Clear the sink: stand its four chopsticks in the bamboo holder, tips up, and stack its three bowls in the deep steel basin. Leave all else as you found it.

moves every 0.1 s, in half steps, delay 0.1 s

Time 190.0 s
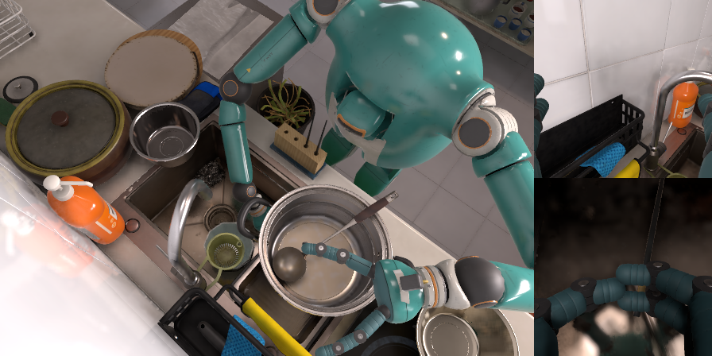C565 R523804335552575458438500422000t500493629i512503630m488503629e484714418 L527644267401506489490503599126t500575645i512426647m488426647e649679282

R464502535511500512500
R464500537510502514500
R461498538512502514500
R461496538512502514500
R462500536514502515500
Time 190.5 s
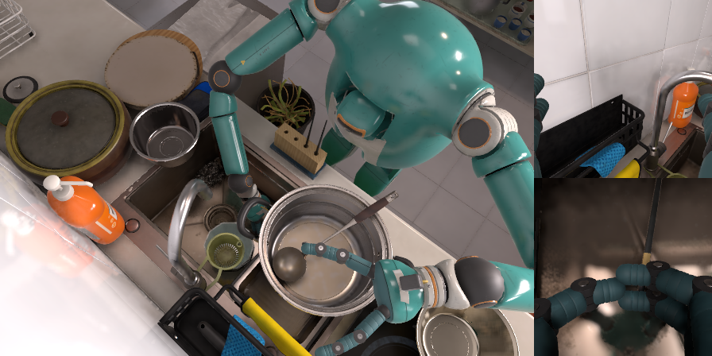C565 R513804344542584466437500423000t500493629i512503630m488503630e477703419 L527644267401506489490503599126t500575645i512426647m488426647e649679282

R460504536514500515500
R457506537514500517500
R455508538516500517500
R455506537516500517500
R457508537516498517500
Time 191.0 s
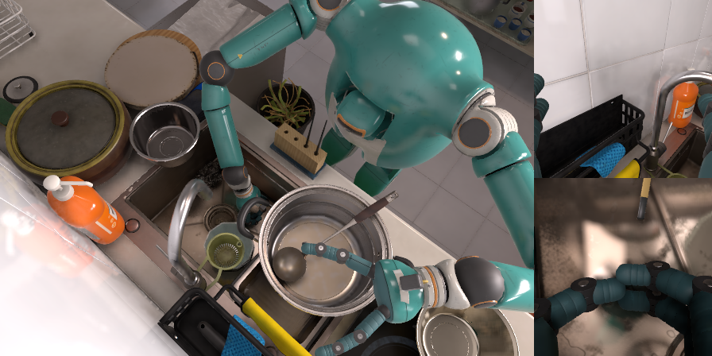C565 R502805355528593477436500423000t500493629i512503630m488503630e474694417 L527644267401506489490503599126t500575645i512426647m488426647e649679282

R455508537516498517500
R455508537516500517500
R453508536514500517500
R455510537514500517500
R456510535514500517500
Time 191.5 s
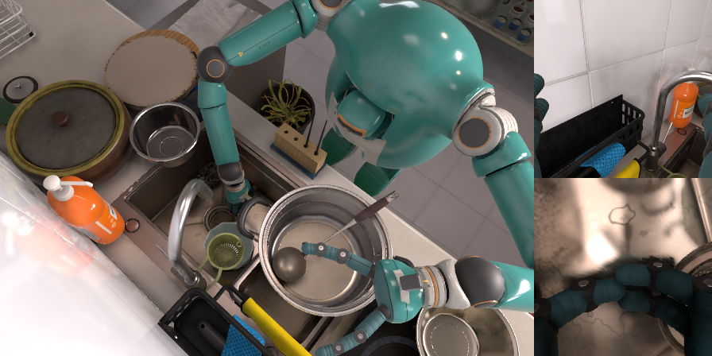C565 R489807365513599490436500423000t500493629i512503630m488502629e474689415 L527644267401506489489503599126t500575645i512426647m488426647e649679282

R463506531514500515500
R472500523512500514500t500502499i500498499m500499501
R481496515510500514500
R486494512509500511500
R486498510508500509500
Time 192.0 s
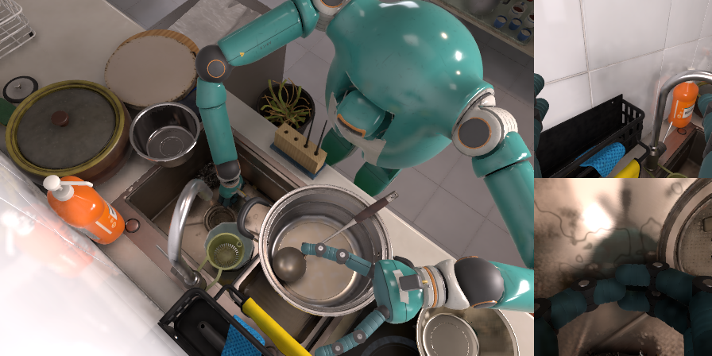C565 R481807371499600500436500423000t500493628i512503630m488503630e474686411 L527644267401506489490503599126t500575645i512426647m488426647e649679282

R489502509
hold
R497500503502500501500
R500500500
Rt500501500i500500499m500500501
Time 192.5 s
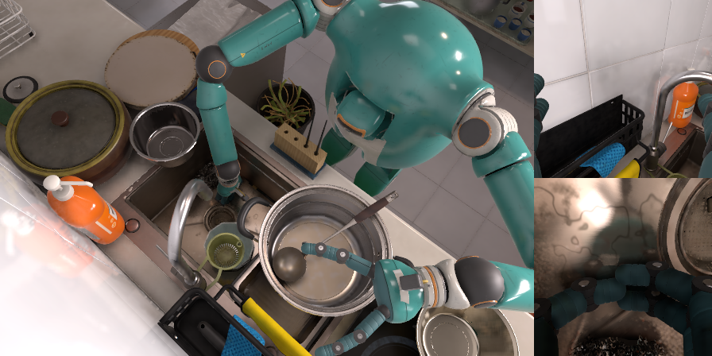C565 R479807373496600504436501423000t500493628i512503630m488502630e475686411 L527644267401506489490503599126t500575645i512426647m488426647e649679282

R507498498498498499500t500501500m500500501
R514494494t500501500m500499500
R528488484495500496500t500500499i500499500m500500499e498504508
R547486468492502491500e498506506
R558488459491504489500
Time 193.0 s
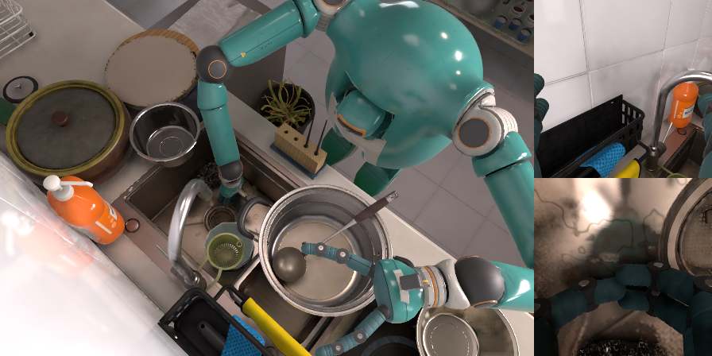C565 R483805370498600501436500423000t500493629i512503630m488503630e474686412 L527644267401506489490503599126t500575645i512426647m488426647e649678282

R569494452489506488500t500501500
R568496448489508488500
R568500450490508486500
R561500450489510488500m500499500e517516478
R559500451489510488500e520514477
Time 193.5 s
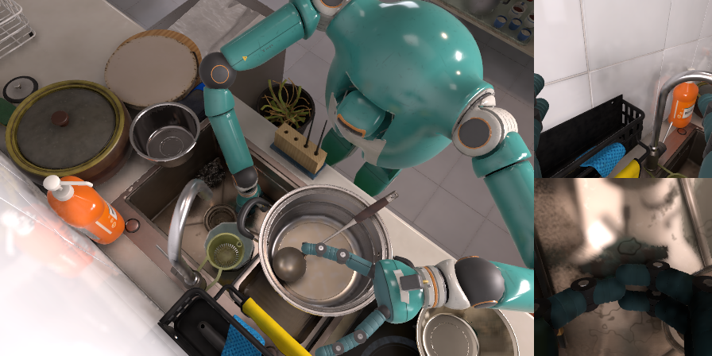C565 R501804357509599491431500427000t500493629i512503630m488503630e478690407 L527644267401506489490503599126t500575645i512426647m488426647e649679282

R552500453490508491500t500500499i500500499m500500501
R543500457492508493500t500498500i500503500m500503500
R536502459494508494500t500493500i500509500m500509500
R525500460494506494500t500492501i500510500m500511500
R519500466495506496500i500509501
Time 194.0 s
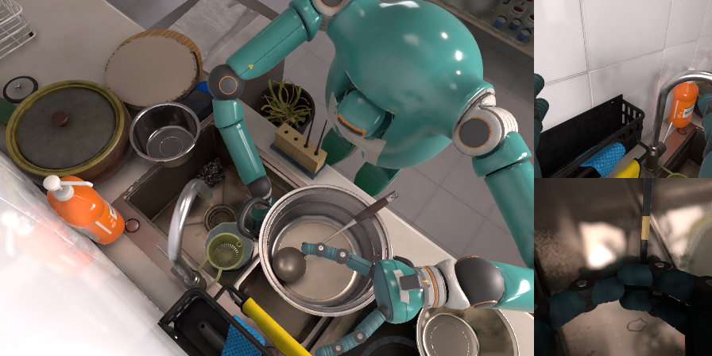C565 R513804344515597483426500433001t500489629i512508630m488507630e483694402 L527644267401506489489503599126t500575645i512426647m488426647e649679282

R513500477497504497500t500494501i500507501m500507501
R509500486t500496500
Ri500503500
hold
Rm500501500
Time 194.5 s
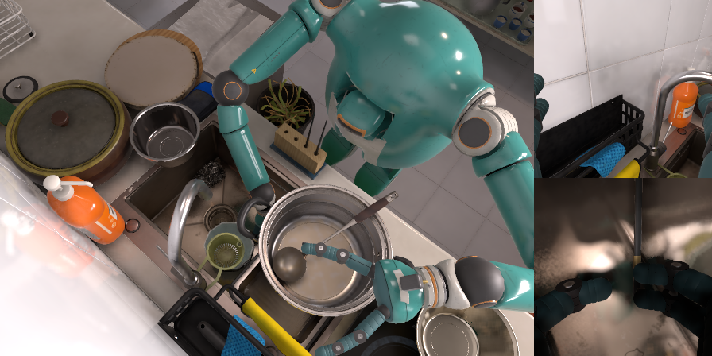C565 R516804340517597481425500434017t500482629i512517631m488516631e485696401 L527644267401506489490503599126t500575645i512426647m488426647e649679282

hold
R497502497
R493504489
R491508487
R494514492
R499514498
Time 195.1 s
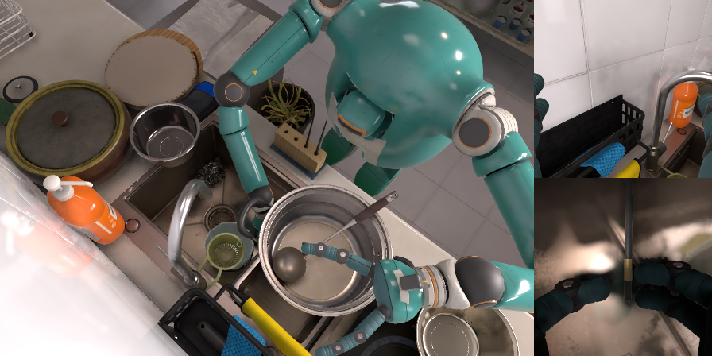C565 R515806338517597481425500434018t500482629i512517631m488517631e486698400 L527644267401506489489503599126t500575645i512426647m488426647e649679282

hold
hold
hold
hold
Rm500501501
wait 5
Rm500501502
Rm500502502
hold
hold
Rt500505500i500495500m500496501
hold
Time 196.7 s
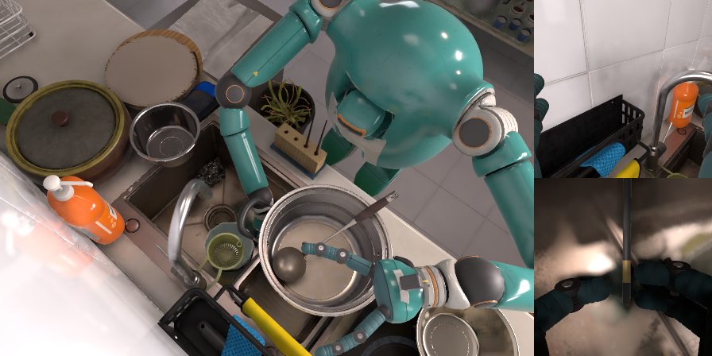C565 R515806338517597481425500434016t500483629i512516631m488516630e486698400 L527644267401506489490503599126t500575645i512426647m488426647e649679282

Rt500505500i500495500m500495500
Rt500504500i500495500m500495500
Ri500495500m500495500
Rt500503500i500495500m500496501
Rt500503500i500495500m500496501
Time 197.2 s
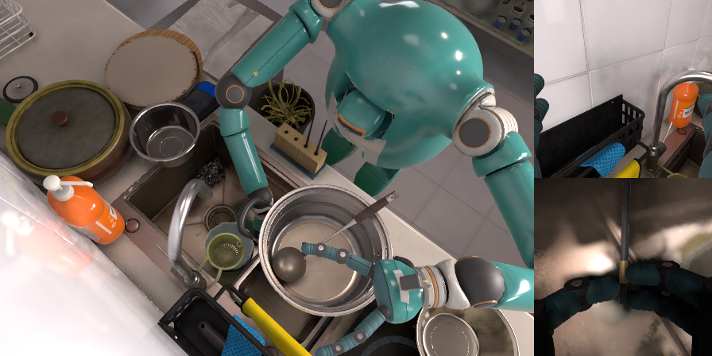C565 R515806338517597481425500434002t500489630i512508631m488508630e486699400 L527644267401506489490503599126t500575645i512426647m488426647e649679282

Rt500504500i500498500m500496501
Rt500500499i500499499m500500499
Rt500502497i500497497m500499498
hold
Rt500504498i500496498m500497499
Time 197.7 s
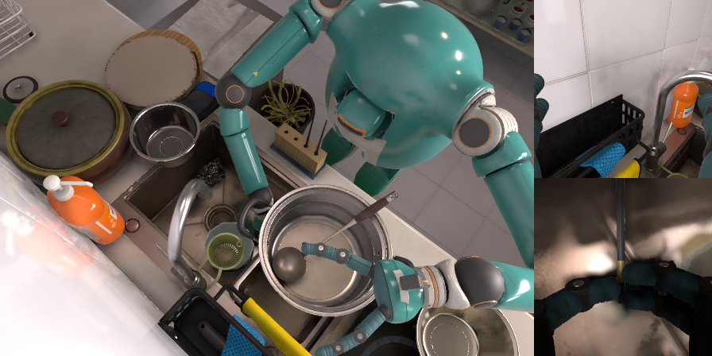C565 R515806338517597481425500434001t500489629i512507630m488507630e486699400 L527644267401506489490503599126t500575645i512426647m488426647e649679282

Ri500497499m500498500
Rt500503499
hold
R499500502
R496498507
